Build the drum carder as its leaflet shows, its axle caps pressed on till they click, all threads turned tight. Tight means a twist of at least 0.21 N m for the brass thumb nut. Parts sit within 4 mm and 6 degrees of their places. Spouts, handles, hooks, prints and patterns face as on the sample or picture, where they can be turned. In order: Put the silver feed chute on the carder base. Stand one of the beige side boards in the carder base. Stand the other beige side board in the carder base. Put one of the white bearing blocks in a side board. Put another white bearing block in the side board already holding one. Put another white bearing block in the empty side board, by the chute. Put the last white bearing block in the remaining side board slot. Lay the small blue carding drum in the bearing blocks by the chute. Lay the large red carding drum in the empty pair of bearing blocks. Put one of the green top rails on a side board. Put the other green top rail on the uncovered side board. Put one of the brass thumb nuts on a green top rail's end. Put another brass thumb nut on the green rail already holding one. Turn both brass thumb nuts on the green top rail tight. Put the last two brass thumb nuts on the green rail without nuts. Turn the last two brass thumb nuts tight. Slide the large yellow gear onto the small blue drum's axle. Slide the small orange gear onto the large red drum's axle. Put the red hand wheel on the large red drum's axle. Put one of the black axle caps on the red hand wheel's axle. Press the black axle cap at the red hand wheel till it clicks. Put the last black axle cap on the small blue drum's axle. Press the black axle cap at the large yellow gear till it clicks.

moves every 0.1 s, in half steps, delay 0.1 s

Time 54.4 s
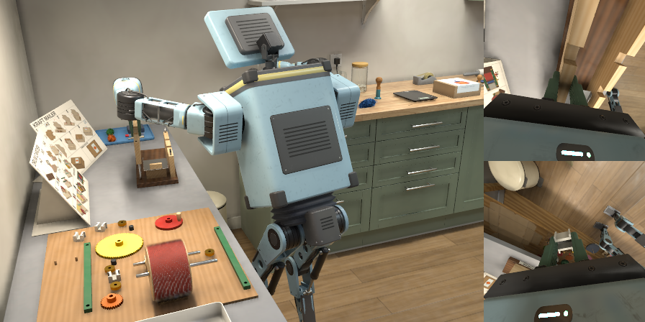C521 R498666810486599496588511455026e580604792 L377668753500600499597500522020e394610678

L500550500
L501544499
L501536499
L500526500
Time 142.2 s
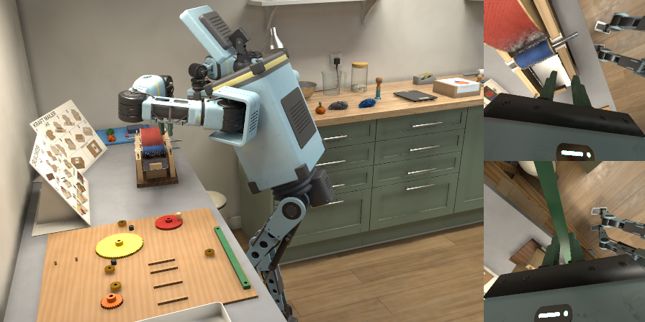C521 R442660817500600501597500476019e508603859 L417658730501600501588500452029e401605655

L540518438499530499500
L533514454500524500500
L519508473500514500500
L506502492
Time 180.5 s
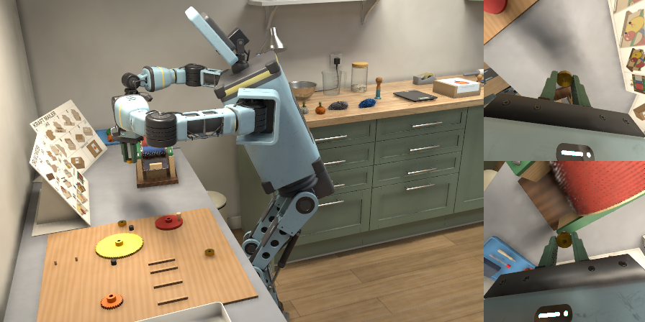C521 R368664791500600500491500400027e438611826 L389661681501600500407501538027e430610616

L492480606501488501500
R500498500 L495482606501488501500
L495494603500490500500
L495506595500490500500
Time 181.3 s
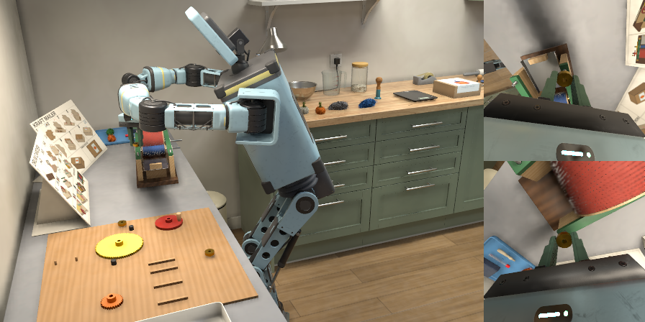C521 R369664791500600500492500400027e438611826 L387662714500600500403500526027e421610645

L499516501
L500508500
L500502500
hold
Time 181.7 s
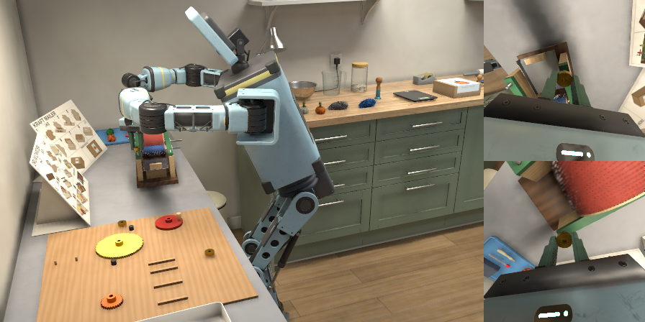C521 R369664791500600500492500400027e438611826 L387665714500600500403500526027e421612645

hold
R499504499 L500504500
R497508500 L500506500
R497510500 L500508500
R500508500 L500508500
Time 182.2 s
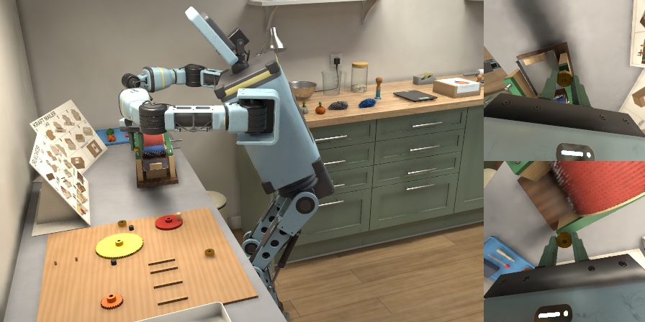C521 R368666791500600500492500400027e438612826 L387666714500600500403500526027e421612645

R501508499 L500508500
R500508500 L500508500
R500510500 L500508500
R500510500 L500510500
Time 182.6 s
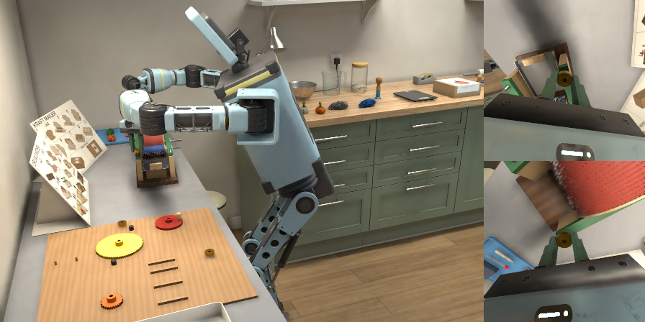C521 R368668791500600500492500400027e438613826 L387668714500600500403500526027e421613645

R500508500 L500510500
R500506500 L500508500
R500504500
hold
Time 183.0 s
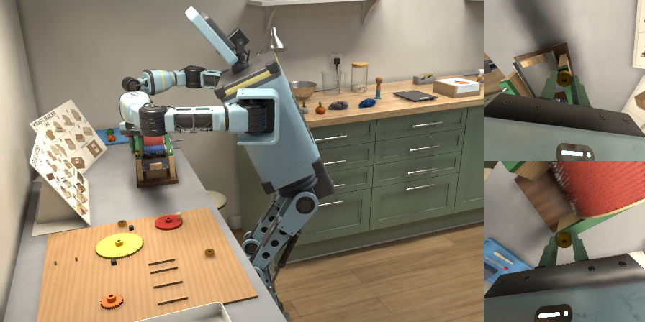C521 R368669791500600500492500400027e438613826 L387669714500600500403500526027e421614645

hold
R499504501501546501500 L500504500500544500500
R500504500501592501500e500494500 L500504500500586500500
R500504500500610500500 L500504500500604500500
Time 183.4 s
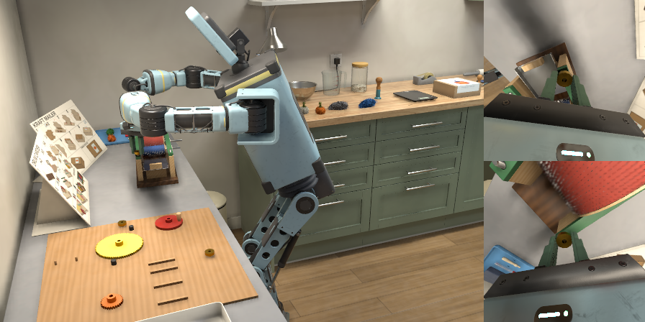C521 R368669791499600500461500408027e438613826 L387669714500600500415500553027e421614645

R500504500500612500500 L500504500500606500500
R500504500500614500500 L500504500500606500500
R500504500500614500500 L500504500500606500500
R500504500501614501500 L500504500500606500500
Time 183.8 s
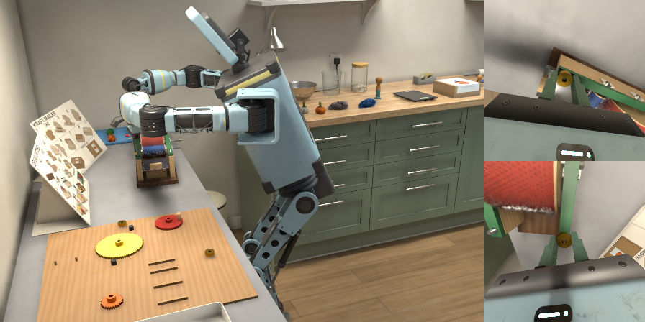C521 R368669791500600500406500466027e437612826 L387669714500600501477499597027e421614645

R500504500501614501500 L499504501499606499500
R500504500499614501500e503492503 L499504501499606499500
R499504499499614501500 L499504501500606500500
R500504497500612500500 L499504501500606500500
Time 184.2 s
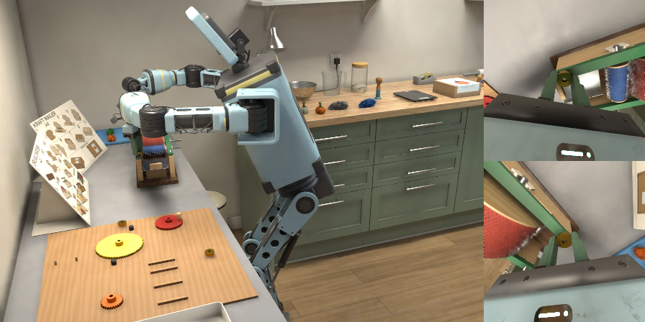C521 R368669791500600500417500556027e438611826 L387669714500600500559500581027e421615645

R499504499500612500500 L499504501500606500500
R499504499501612501500 L499504501500606500500
R499504499501612501500 L499504501500606500500
R499504499499614501500 L499504501500606500500
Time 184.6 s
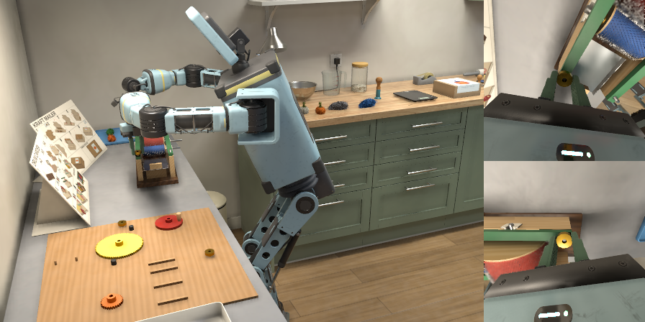C521 R368669791500600500485500599027e437612826 L387669714500600500599500517027e421615645

R499504499499614501500 L499504501500608500500e499494501
R499504499501612501500e500494500 L500504503500608500500
R499504499500612500500 L500504503500606500500
R499504499499612501500 L500504503500606500500
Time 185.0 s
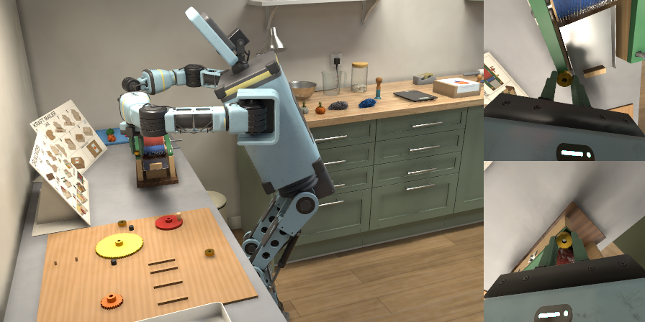C521 R368669791500600500555500584027e438611826 L387669714500600500587500451027e421614645

R497502500500612500500 L500504503500606500500
R497502500500612500500 L501504501500606500500
R497502500500614503500 L501504501500606500500
R497502500500614503500 L501504501497606500500
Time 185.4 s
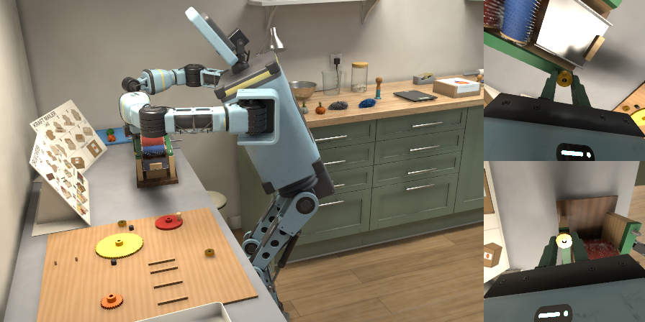C521 R368669790500600500599500516027e438611826 L387669714500600501528501404027e421615644

R497502500499612501500e500492500 L501504501497608500500
R497502500499612501500 L501504501499608499500
R497502500501606501500 L501504501499606499500
R497502500501568501500 L501504501499606499500
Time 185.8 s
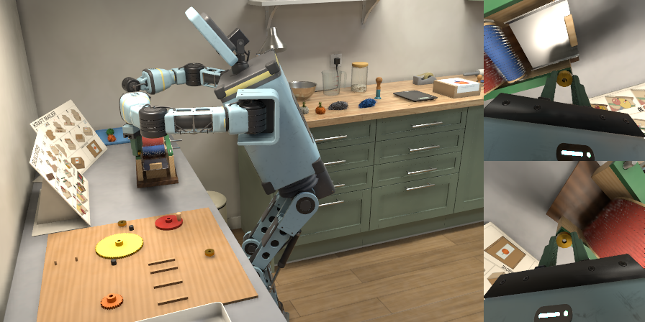C521 R368669790500600500575500434027e437610825 L387669714500600501444500417027e421615645

L501504501499600499500
L500504500499564499500
hold
hold
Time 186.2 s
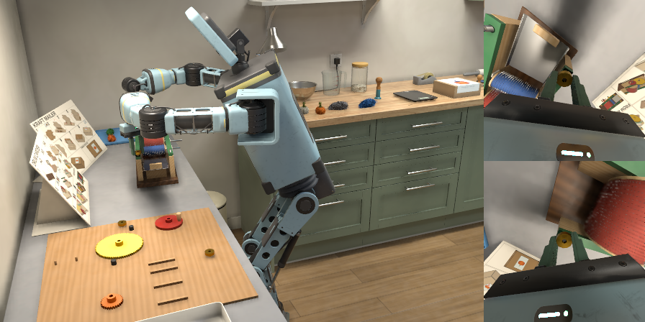C521 R368669790500600500572500431027e437610825 L387669714500600501418500443027e421615645

hold
R499500501499496501510 L500502500500498500510
R499498501499486501500 L500500500500486500500
R500498500501452501500 L500498500500450500500
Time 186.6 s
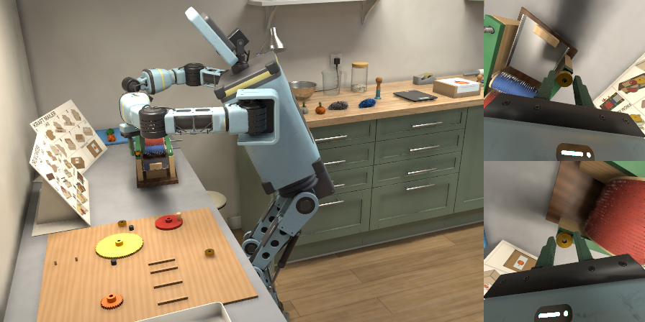C521 R368669791500600499578500438037e438610826 L387670714500600501423500436037e421615644

R500498500501416501500 L500498500500416500500
R500500500500398500500 L501500499500400500500e501492499
R500500500500394500500 L500502500500396500500
R501502499501394499500 L500500500500394500500
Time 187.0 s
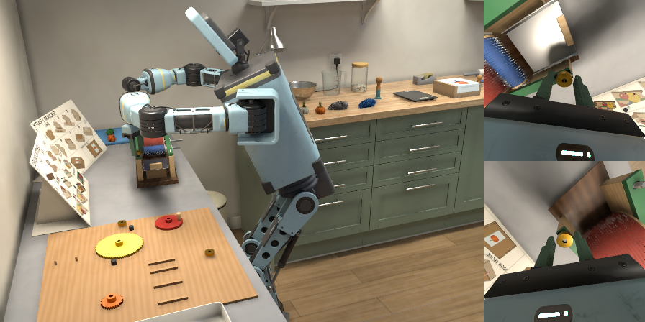C521 R368668791499600500600501497037e438610826 L387669714499600500476500403037e421614645

R503504500501394499500 L500502500500394500500
R500500500500394500500 L500500500500394500500
R500498500500394500500 L500500500501394501500
R500500500500394500500 L500500500501394501500
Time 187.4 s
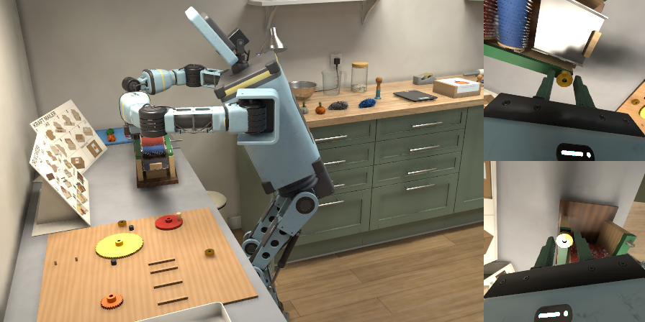C521 R368669791500600500573500569037e438611826 L387670714500600500552500414037e421615645

R500500500500394500500e500496500 L500500500500394500500
R500500500500396500500 L500500500500394500500
R500500500501396499500 L500500500500394500500
R500502500501394499500 L500500500501396501500
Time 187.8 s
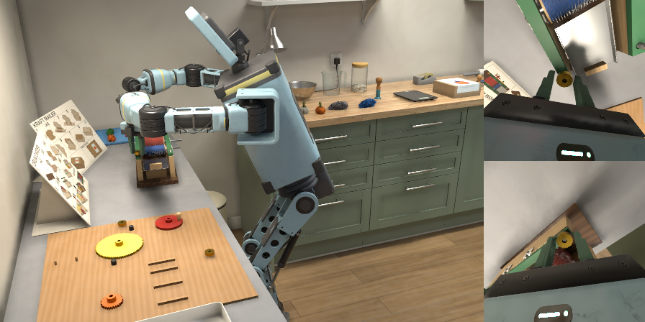C521 R368669791500600500504500600037e438611826 L387669714500600500597500476037e421615645

R500500500500394500500 L500500500501396501500
R501500501500394500500 L500500500500394500500e500494500
R501500501500394500500 L500500500500394500500
R500500500500394500500 L500500500500394500500
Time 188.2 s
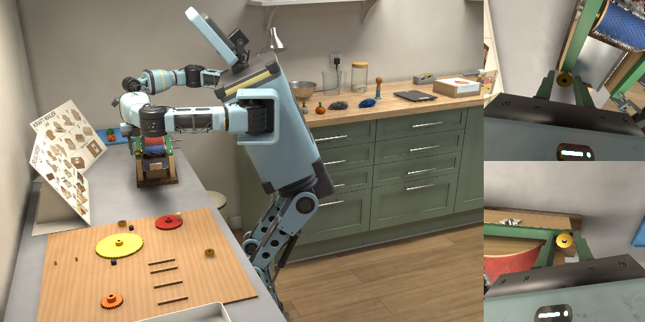C521 R369669791499600500432499573037e438612826 L387669714500600500586500551037e421614645

R500500500500396500500e500496500 L500500500501394501500
R500502500501396499500 L500500500501394501500
R500500500501394499500 L500500500500394500500
R500502500499394499500 L500502500500394500500
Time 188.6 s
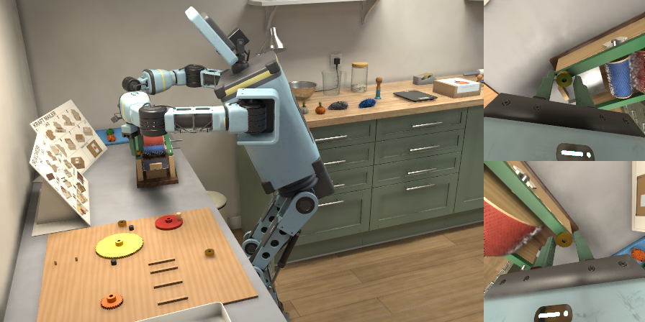C521 R369669791499600501400499505037e438612826 L387669714500600500525500597037e421614645

R499500501499394499500 L500500500500396500500
R500500503500394500500 L500500500500396500500
R500500500500394500500 L500500500500394500500
R500500500500394500500 L501500501500394500500
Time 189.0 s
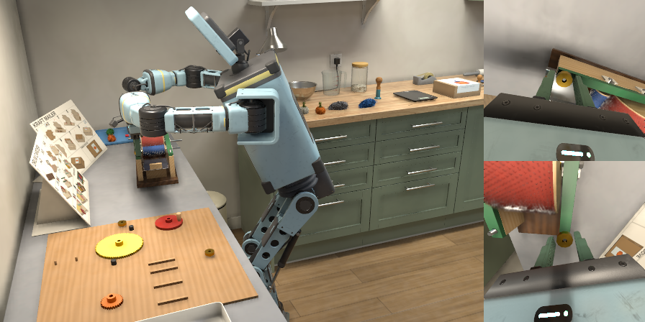C521 R368669791499600500433499426037e438613826 L387669714500600500442500581037e421614645

R499500499501394499500e501494499 L500500500500394500500
R500500500501396499500 L500500500500394500500e500492500
R500498500500404500481 L500500500501402501481
R500500500500442500500 L500500500500442500500
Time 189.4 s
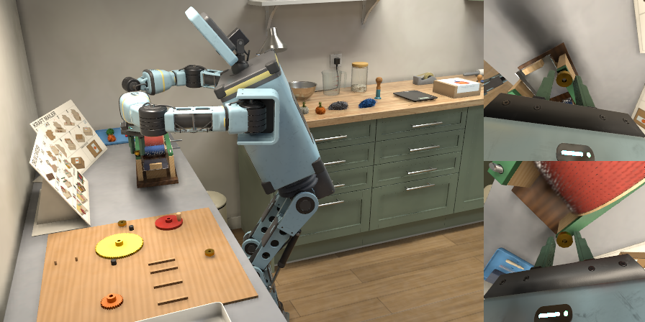C521 R368669791499600500492500400035e438612826 L387669714500600501404500528037e421613645

R500502500500490500500 L500502500500492500500
R500502503500544500500 L500500500500546500500
R500502503500584500500 L500500500500584500500
R501502501500604500500 L500500500499602499500
